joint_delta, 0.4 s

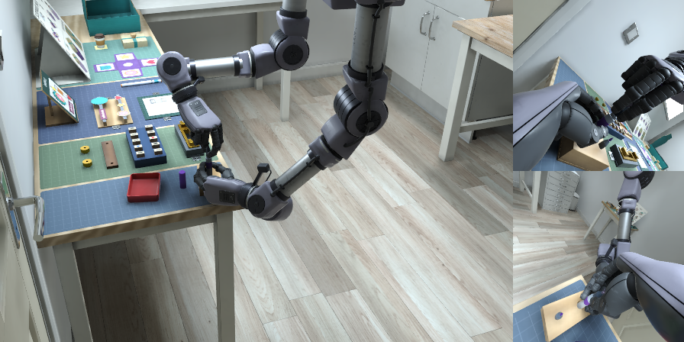R joints -1 -1 90 -150 109 60, 297 -86 121, 0 0 -100, -58 82 0, 8, tips 14 36 124, 22 59 125, 5 59 125, -12 42 56, -27 39 52. L joints -11 -9 56 119 -56 -58, 299 -78 75, 14 -99 0, -99 -14 0, 10, tips 15 -34 124, 21 -59 125, 5 -59 125, -12 -43 55, -28 -40 51. Torso joints 707. Base. Camera 444 1184 854, -18 -83 -53, -98 21 1

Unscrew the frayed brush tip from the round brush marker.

R370539613592219872502t500499500i500502500m500501499r500500500l500500500 L500501500500500502490t504471487i499514495m500511495r500500500l500500500
